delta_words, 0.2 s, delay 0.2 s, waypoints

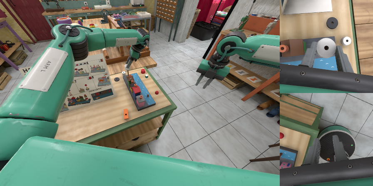R 329 353 358, -2 100 0, 80 1 -60, 27. L -90 389 606, -50 86 -5, -13 -1 99, 39. Base. Camera 555, 0 76 65, 100 0 0

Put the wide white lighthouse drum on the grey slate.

R left 1 away 1 tipaway 0 L left 1 down 83 away 1 close 9 B500500500
